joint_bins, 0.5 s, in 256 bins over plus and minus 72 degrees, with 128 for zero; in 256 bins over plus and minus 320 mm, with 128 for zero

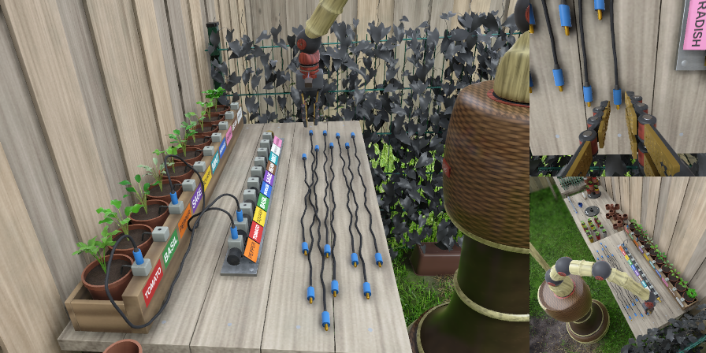R joints 38 39 36 65 -5 37 54, 558 -432 57, 0 -7 -100, 100 2 0, 22. Torso joints 312. Base. Camera 524 1026 579, 13 -88 -45, -99 -11 -7

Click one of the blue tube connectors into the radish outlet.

126 132 130 127 127 123 131 43 128 128 128 128
